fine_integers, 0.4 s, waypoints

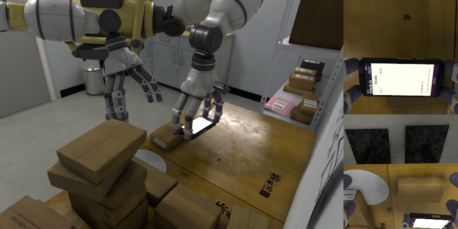R 461 238 143, 22 33 -92, -83 56 0, 189, tips 29 -107 235, 29 107 235, -29 107 235, -29 -107 235. L 502 493 102, 0 2 -100, 76 -65 -1, 159, tips 30 94 236, 29 -91 235, -29 -91 235, -29 94 234. Camera 1290 417 591, -87 -3 -50, -6 100 4
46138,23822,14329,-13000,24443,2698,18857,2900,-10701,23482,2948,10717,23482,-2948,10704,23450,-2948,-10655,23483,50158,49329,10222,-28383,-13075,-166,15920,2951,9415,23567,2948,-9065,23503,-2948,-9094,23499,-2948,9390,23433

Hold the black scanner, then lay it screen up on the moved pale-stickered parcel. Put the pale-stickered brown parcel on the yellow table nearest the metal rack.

46190,17889,15849,-13092,24617,2557,18846,2902,-10756,23480,2948,10708,23490,-2948,10759,23518,-2948,-10706,23475,48166,40480,8918,-27775,-14760,30,14455,2949,8828,23654,2948,-7524,23662,-2948,-7552,23660,-2948,7505,23634
